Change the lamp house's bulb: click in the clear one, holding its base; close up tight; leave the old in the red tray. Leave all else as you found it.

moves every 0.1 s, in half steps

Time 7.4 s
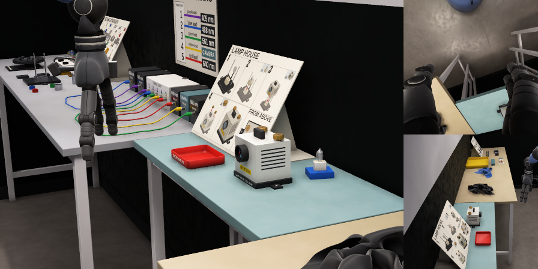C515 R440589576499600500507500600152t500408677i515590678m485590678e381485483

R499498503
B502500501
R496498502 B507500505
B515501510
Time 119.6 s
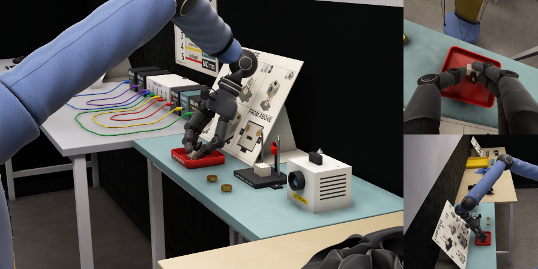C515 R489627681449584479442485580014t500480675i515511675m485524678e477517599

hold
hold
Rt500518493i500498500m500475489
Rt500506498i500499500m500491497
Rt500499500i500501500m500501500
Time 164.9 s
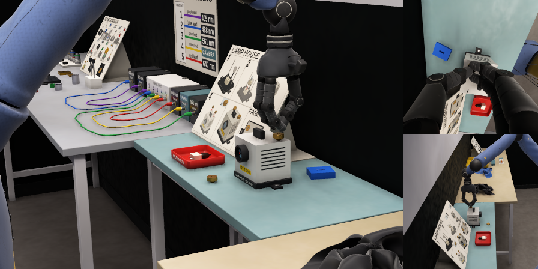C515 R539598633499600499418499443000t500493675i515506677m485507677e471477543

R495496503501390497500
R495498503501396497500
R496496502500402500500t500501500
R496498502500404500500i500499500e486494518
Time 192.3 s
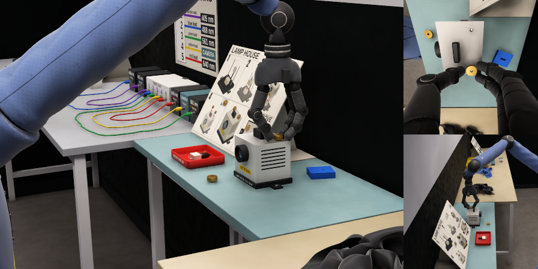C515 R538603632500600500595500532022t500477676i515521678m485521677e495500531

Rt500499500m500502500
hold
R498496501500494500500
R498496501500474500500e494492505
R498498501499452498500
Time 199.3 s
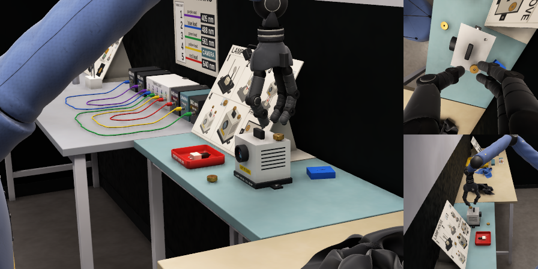C515 R533594633500600500572500569025t500476677i515523678m485524678e487490532

R464494504498388501500e468466507
R463496507500386500500e465466506
R463498507500386500500e465468506
R461498506500386500500e464468509
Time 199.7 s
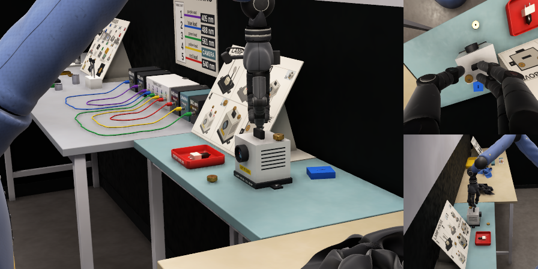C515 R526594634500600500496500600025t500476677i515523678m485524678e479482533

R462496505500388500500e462466510
R462498505499388498500e461466510
R461498506500386500500e460468513
R462498505500386500500e458468514
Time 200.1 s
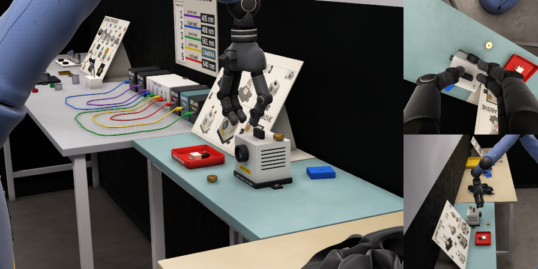C515 R518594635500600500423500563025t500476677i515523678m485524678e469474536

R464496504500388500500
R462496505500386500500
R461498508500386500500e453470518
R463498507499388498500e449470523
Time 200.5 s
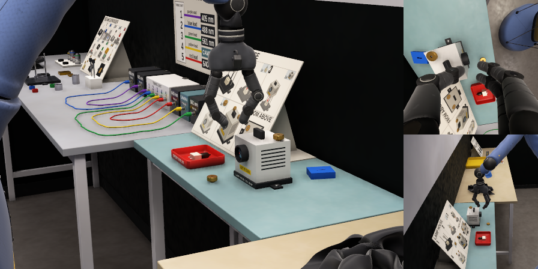C515 R511594636500600500401500485025t500476677i515523678m485524678e458467539

R461496506499386498500e449472523
R462498503500386500500e450474520
R464498504500388500500e451476522
R462498505500386500500e450478525
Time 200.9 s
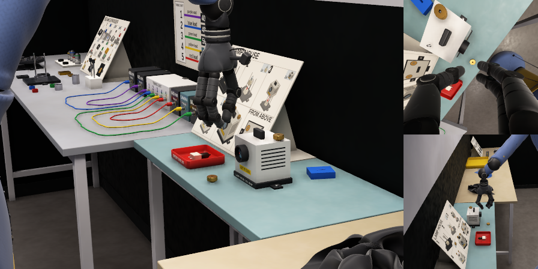C515 R503594637500600500447500415025t500476677i515523678m485524678e446460544

R461498508500386500500e448480526
R462504505500388500500e452484528
R465524506500394500500e463492534
R470548503500412500500e494504532
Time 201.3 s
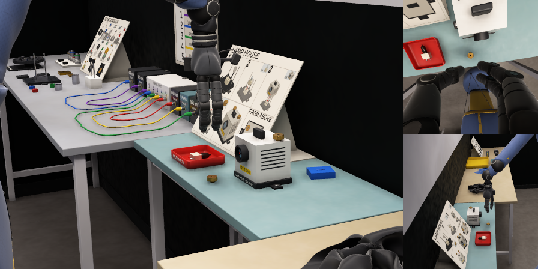C515 R496598638500600500524500403025t500476677i515523678m485524678e434456550

R482574504500448500500e552526510
R494588501500480500500e600546491
R500582500e610554484
R498562501e590548484
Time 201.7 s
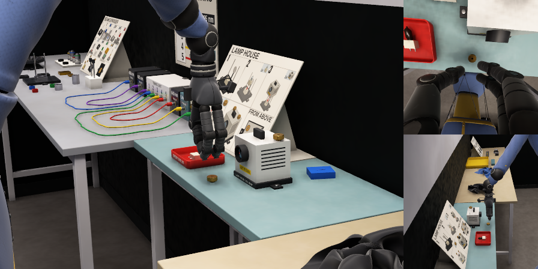C515 R495615638500600500539500408025t500476677i515523678m485524678e450464550

R494538501e562536490
R494520501e538524495
R496506502
hold
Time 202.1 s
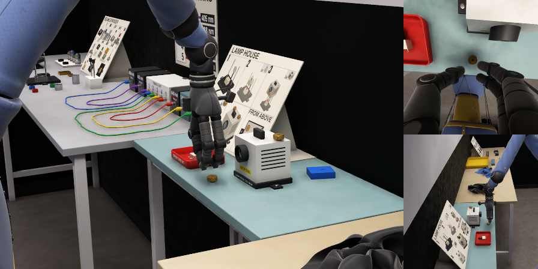C515 R494619638500600500539500408025t500476677i515523678m485524678e459469548

hold
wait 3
R505506502e519514502
R512516505e534524501
R514524506e548534499
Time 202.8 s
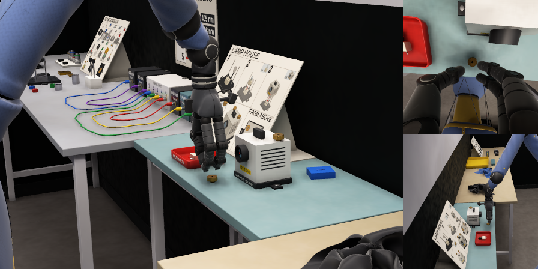C515 R495620638500600500539500408025t500476677i515523678m485524678e462471548

R512528505e555540495
R506528504e558544491
R501526502e555544489
R498522501e543536492
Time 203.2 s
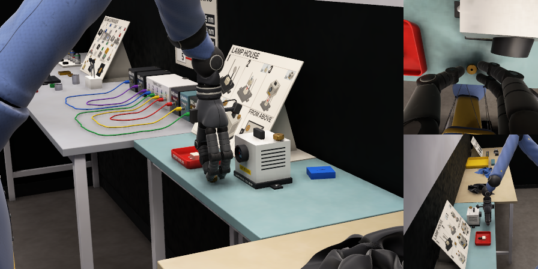C515 R498627639500600500539500408025t500476677i515523678m485524678e473479546

R498518501e532528498
Re520518499
hold
Rm500499500
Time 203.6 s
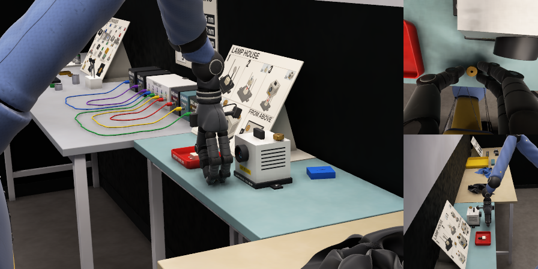C515 R498629639500600500539500408025t500476677i515523678m485524678e477483545

Ri500499500
Rt500504500i500495500m500495500
R497500499t500505500i500494500m500489500
R497496499t500505500i500494500m500495500
Rt500505500i500494500m500494500
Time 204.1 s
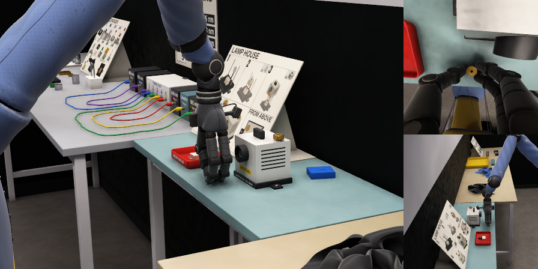C515 R498629639500600500539500408016t500479677i515519679m485518679e477482545

Rt500502499i500498499m500498499
Rt500505498i500497498m500495498
R496496502t500506497i500497498m500494498
R498488501m500495498
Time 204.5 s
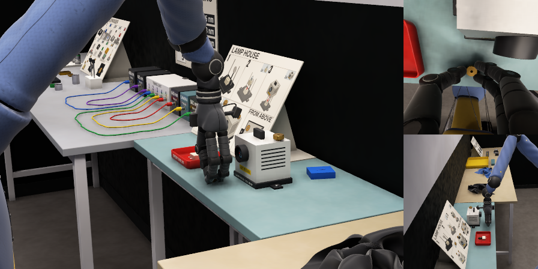C515 R498629639500600500539500408014t500480677i515517678m485517678e477482545

R498478501t500506498i500496499
R498466501m500494498
R496454502
R496432502
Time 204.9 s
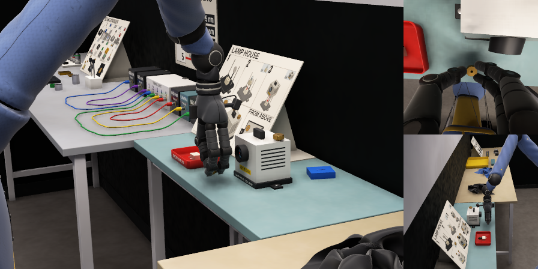C515 R498623639500600500538500408014t500480676i515517678m485517678e474479542

R496414502e463464483
R498402501e455460482
R502400504498496501500e455464486
R518408509498476501500t500507498e471478494
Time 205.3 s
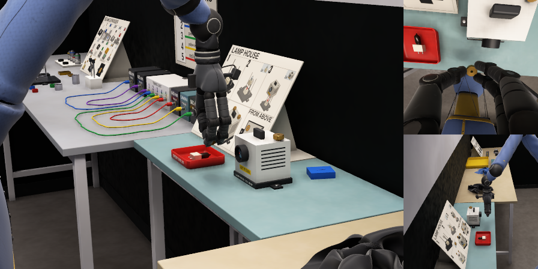C515 R498603639500600500540500408014t500480677i515517678m485517678e465471538

R535424516498452501500t500508497i500495498m500493497e485490510
R554456524498430501500
R566482530497416499500
R567496532499410498500
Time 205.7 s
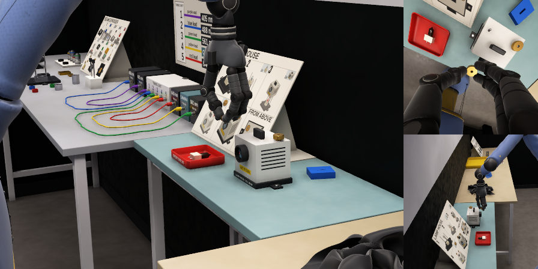C515 R509593643499600500577500436013t500481676i515517678m485517678e460469544

R567498532499406498500
R568498529501410497500
R565500528501414497500
R551508522500430500500
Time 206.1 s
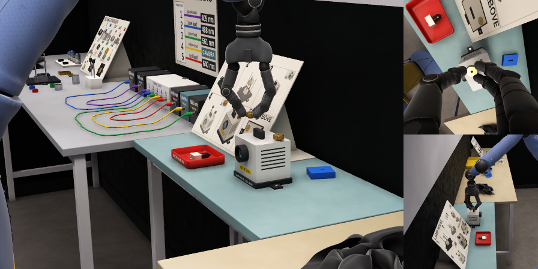C515 R524593650500600500600500498013t500481676i515517678m485517678e456470557

R533520517500452500500
R518522509501474497500
R505518502
Rt500507498i500496499m500493498
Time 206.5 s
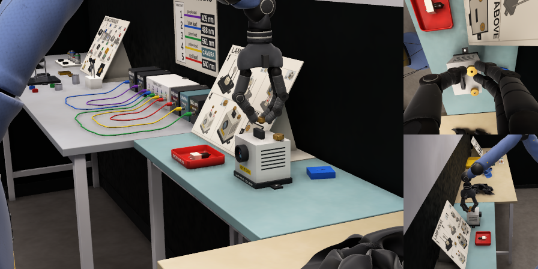C515 R529597652500600500598500521013t500481676i515517678m485517678e457472562

Rt500505498i500497499m500494498
R496498502
hold
hold
hold
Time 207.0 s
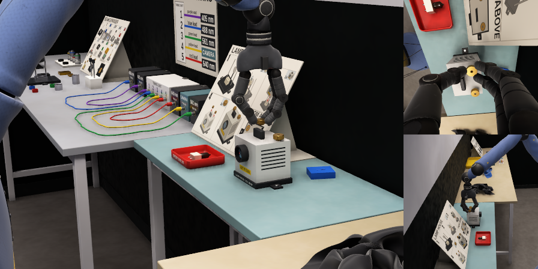C515 R529598652500600500598500521014t500480676i515517678m485517678e457472562

R498502501
R500506500
R500508500
R498508501
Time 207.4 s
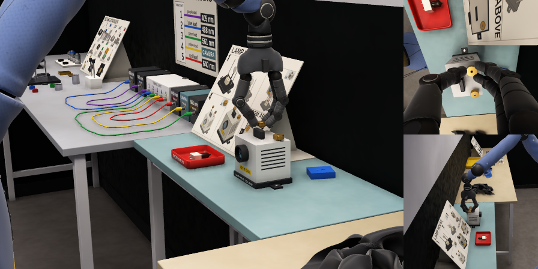C515 R530600651500600500598500521014t500480676i515517678m485517678e458473562

R496508502
R496508502
R496506500
R497506499500504500500
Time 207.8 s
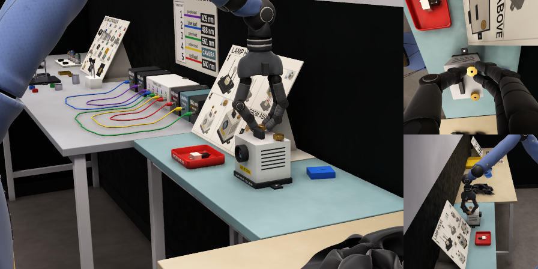C515 R529602651500600500598500521014t500480676i515517678m485517678e459474563

R498502501500522500500
R497500504500542500500
R496498502500562500500t500506498i500496499
R497498504500576500500t500507498m500493498e546528480
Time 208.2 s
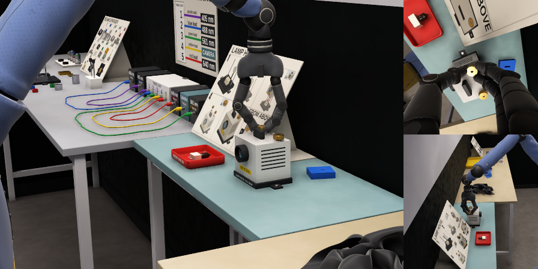C515 R530602651500600500600500492014t500481676i515517678m485517678e463475560

R497498504500580500500i500495499m500492498e564542471
R497498504500580500500t500507497i500494498m500492497e570550470
R497498504500580500500
R497498504500580500500i500495498
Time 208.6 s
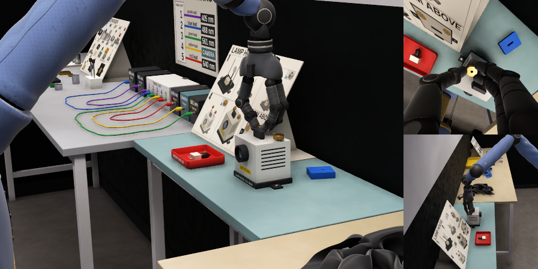C515 R530602652500600500573500432013t500481676i515516678m485517678e475483554

R495498504500564500500
R495498503500546500500
R496498502500524500500
R496498502
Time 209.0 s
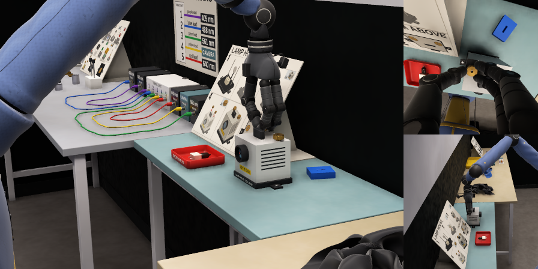C515 R530602652500600500550500414013t500481676i515517678m485517678e479487552

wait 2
Rt500504499i500497499m500496499
Rt500499500i500499500m500499500
Rt500498500i500502500m500501500
Rt500497500i500503500m500503500
Rt500497500i500503500m500503500
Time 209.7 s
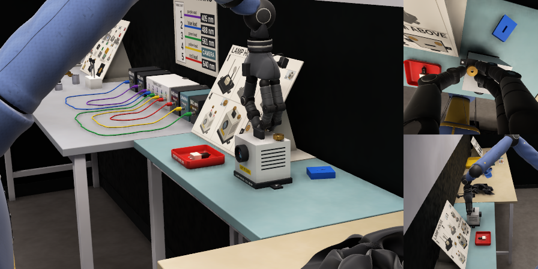C515 R530602652500600500551500414018t500478676i515519678m485519678e479487552

Rt500499500
Ri500502500
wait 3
R496492502i500501500m500502500
R496482502t500499500
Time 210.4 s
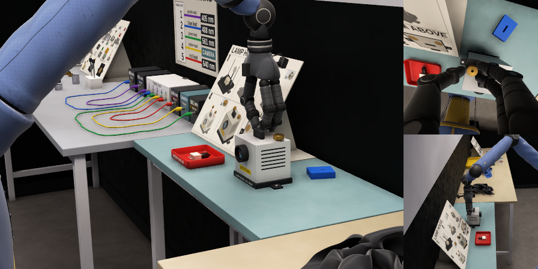C515 R530602652500600500551500414021t500477676i515522678m485521679e479487552

R496474502
R496474502
R497482504
hold
